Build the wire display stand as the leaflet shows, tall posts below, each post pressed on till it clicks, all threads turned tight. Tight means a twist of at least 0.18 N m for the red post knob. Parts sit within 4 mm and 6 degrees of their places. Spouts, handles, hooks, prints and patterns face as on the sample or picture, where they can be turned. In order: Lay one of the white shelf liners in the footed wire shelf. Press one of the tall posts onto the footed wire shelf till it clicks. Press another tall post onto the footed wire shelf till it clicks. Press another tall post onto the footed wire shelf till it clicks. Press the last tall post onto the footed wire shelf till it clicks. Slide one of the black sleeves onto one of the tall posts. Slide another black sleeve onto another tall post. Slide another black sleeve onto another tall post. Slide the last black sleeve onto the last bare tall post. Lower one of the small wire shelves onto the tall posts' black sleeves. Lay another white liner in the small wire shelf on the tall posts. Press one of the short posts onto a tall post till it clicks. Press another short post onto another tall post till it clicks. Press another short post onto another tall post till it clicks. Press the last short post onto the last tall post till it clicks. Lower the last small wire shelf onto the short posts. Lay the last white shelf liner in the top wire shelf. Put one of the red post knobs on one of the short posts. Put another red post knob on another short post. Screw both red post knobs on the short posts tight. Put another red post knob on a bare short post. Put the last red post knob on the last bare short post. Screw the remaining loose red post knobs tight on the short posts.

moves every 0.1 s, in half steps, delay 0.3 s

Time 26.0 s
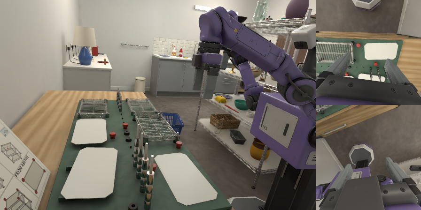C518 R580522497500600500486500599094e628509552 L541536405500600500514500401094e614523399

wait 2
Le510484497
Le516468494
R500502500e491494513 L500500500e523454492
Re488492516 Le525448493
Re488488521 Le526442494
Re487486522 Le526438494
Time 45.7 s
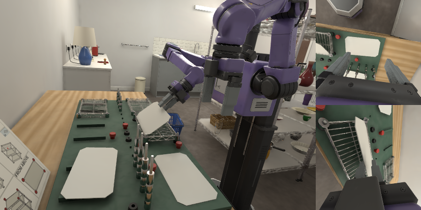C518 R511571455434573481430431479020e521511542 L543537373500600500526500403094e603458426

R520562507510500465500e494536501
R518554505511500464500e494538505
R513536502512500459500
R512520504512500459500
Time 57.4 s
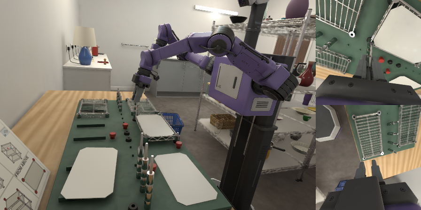C518 R497537541480598494406479472020e548515611 L479571476477596487552501415016e559493442

hold
hold
hold
hold
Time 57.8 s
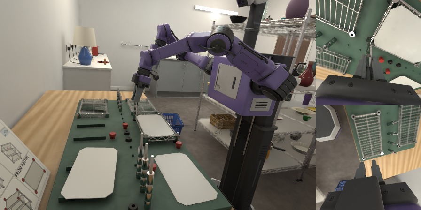C518 R496537541480598494406479472020e548515611 L478571476477596487552501415016e559492442

hold
L501496498
L503494500
hold
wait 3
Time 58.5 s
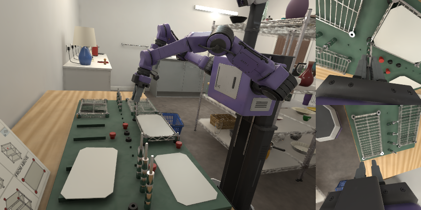C518 R496537541480598494406479472020e548515611 L478571476477596487552501415016e559492442

L501498498498500499524
hold
hold
hold
L502494501
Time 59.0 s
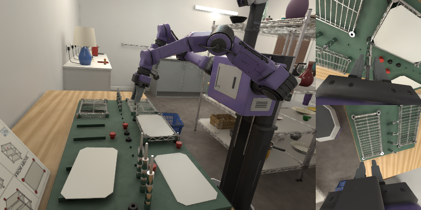C518 R496537541480598494406479472020e548515611 L478570476477596487552501415039e559492441

L503478502
L508452506
L513422506
L516402509e523464495
L517394507
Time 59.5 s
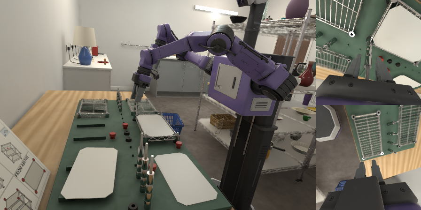C518 R496537541480598494406479472020e548515611 L479569476478597486552500415040e560492442

L519402491500506497500
L517416458499514494500
L518438422499522492500
L520458389497532490500e524474407
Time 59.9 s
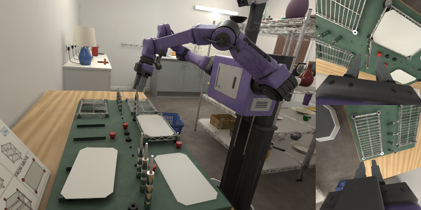C518 R497537541480598494406479472020e548515611 L481555477478597486552500415040e563486441

L521474370496538488500e524482392
L520488360496544488500e523494387
L519496359498546486500e523504391
L518502363496548485500e524514397
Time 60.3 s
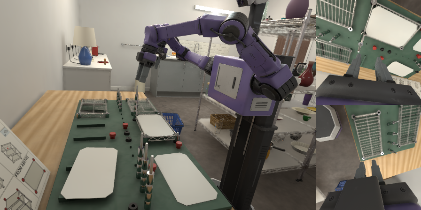C518 R497537542480598494406479472020e548515611 L484544468479597488542498409040e567480433

L517504368498548486500e521522405
L516508369498548486500e521526412
L515510371496548488500e522530417
L517512372498548489500e520534423
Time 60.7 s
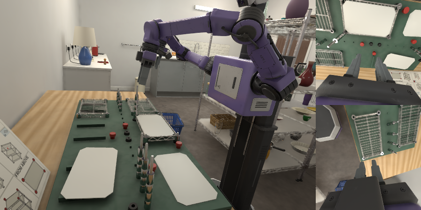C518 R497537541480598494406479472020e548515611 L487542445484598491518494402040e572480414

L515514374498548489500e521538429
L514514373501550488500
L515518371501550488500
L516520367501550488500
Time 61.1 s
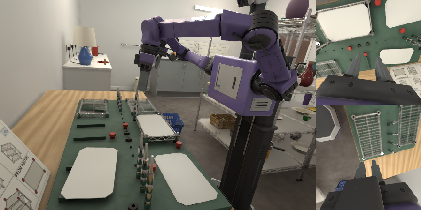C518 R497537541480598494406479472020e548515611 L490543424489599494490493401040e575485400

L515526364500548490500
L515528361501546491500e507550456
L515534364501544491500
L514542368503540492500
